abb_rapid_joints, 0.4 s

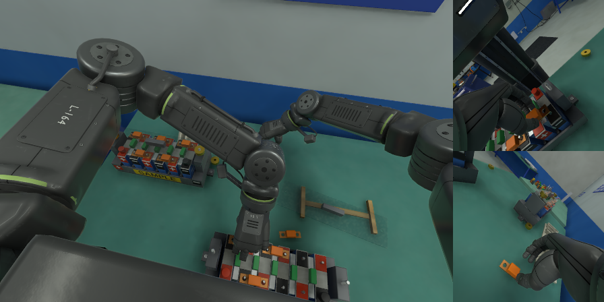R joints 80 20 -109 62 132 -51 -78, 549 -33 909, -1 0 -100, -16 99 0, 27, tips 13 19 104, 20 59 105, 5 59 105, -9 34 55, -18 33 50. L joints 90 15 -110 120 118 -66 -88, 227 2 988, 0 0 -100, 100 -1 0, 13, tips 13 -26 105, 20 -52 105, 5 -52 106, -9 -36 47, -18 -35 43. Torso joints 809. Base. Head 12 55. Camera 125 14 1468, 56 12 -82, 21 -98 0
T_ROB_R: MoveAbsJ [80.0,19.6,-109.4,62.0,132.4,-50.5,-78.0], vmax, fine, tool0;
T_ROB_R: g_MoveTo 27.3;
T_ROB_R: Set_thumb [12.7,19.3,104.4];
T_ROB_R: Set_index [20.3,59.2,105.4];
T_ROB_R: Set_middle [5.4,59.1,104.7];
T_ROB_R: Set_ring [-8.6,34.2,55.2];
T_ROB_R: Set_little [-18.2,33.0,49.8];
T_ROB_L: MoveAbsJ [89.7,14.7,-110.2,120.1,118.0,-66.2,-87.7], vmax, fine, tool0;
T_ROB_L: g_MoveTo 13.4;
T_ROB_L: Set_thumb [12.6,-26.0,104.8];
T_ROB_L: Set_index [19.7,-52.2,105.3];
T_ROB_L: Set_middle [5.4,-51.8,105.7];
T_ROB_L: Set_ring [-8.8,-36.0,46.7];
T_ROB_L: Set_little [-18.3,-34.7,42.6];
Set_torso [808.8];
Set_base [0.0,0.0,0.0];
Set_head [12.1,54.9];

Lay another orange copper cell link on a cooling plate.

T_ROB_R: MoveAbsJ [77.9,18.6,-108.9,60.1,131.8,-50.0,-79.8], vmax, fine, tool0;
T_ROB_R: g_MoveTo 27.4;
T_ROB_R: Set_thumb [12.8,19.1,104.4];
T_ROB_R: Set_index [20.2,59.3,105.4];
T_ROB_R: Set_middle [5.4,59.1,104.6];
T_ROB_R: Set_ring [-8.7,34.4,55.3];
T_ROB_R: Set_little [-17.5,33.2,49.4];
T_ROB_L: MoveAbsJ [88.6,15.5,-110.5,119.7,117.9,-66.6,-89.9], vmax, fine, tool0;
T_ROB_L: g_MoveTo 0.5;
T_ROB_L: Set_thumb [13.1,-40.1,100.7];
T_ROB_L: Set_index [18.9,-46.6,103.5];
T_ROB_L: Set_middle [5.0,-43.9,102.6];
T_ROB_L: Set_ring [-8.5,-35.8,46.8];
T_ROB_L: Set_little [-18.0,-34.7,42.6];
Set_head [12.2,54.9];
